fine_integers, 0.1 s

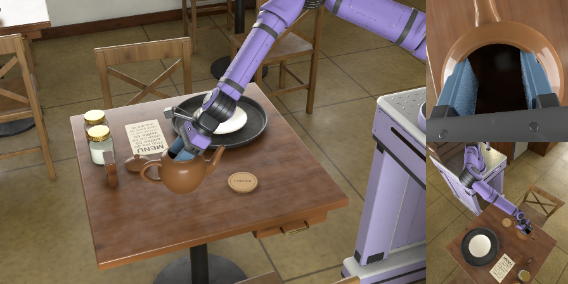R 996 -254 909, 65 -3 -76, -6 -100 -1, 47. Camera 1251 880 1798, -24 -77 -59, -95 31 -2
99636,-25415,90932,29349,-904,10778,4685

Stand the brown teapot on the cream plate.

97028,-29315,91196,29178,-1505,10596,6232
